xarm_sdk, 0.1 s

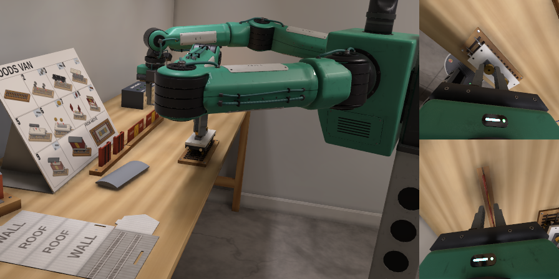R 720 73 86, 0 0 -100, -96 -29 0, 21. L 455 224 79, 0 0 -100, 80 -60 0, 24. Base. Camera -123 1309 463, 42 -85 -32, -88 -47 8
right.set_servo_cartesian([720.2, 73.0, 86.1, 179.8, -0.2, -73.0])
right.set_gripper_position(165)
left.set_servo_cartesian([454.8, 224.0, 79.3, -179.9, 0.1, 52.9])
left.set_gripper_position(185)
base.move(0.0, 0.0, 0.0)

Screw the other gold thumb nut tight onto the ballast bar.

right.set_servo_cartesian([720.0, 73.2, 86.4, 179.8, -0.2, -73.0])
left.set_servo_cartesian([454.4, 223.9, 79.0, -179.9, 0.1, 25.9])
left.set_gripper_position(144)
